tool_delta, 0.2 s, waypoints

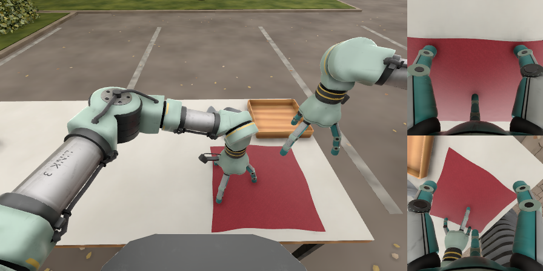R 293 407 384, 0 100 0, 1 0 -100, 142, tips 0 -82 147, 71 41 147, -71 41 147. L 87 563 349, 0 100 0, -51 0 86, 142, tips 0 82 146, 71 -42 146, -71 -41 146. Base. Head 0 45. Camera 1397, 0 71 70, 100 0 0

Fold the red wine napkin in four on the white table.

Rt500500500i500500500m500500501 L504502500i500500500m500500500 B500500500 E500500
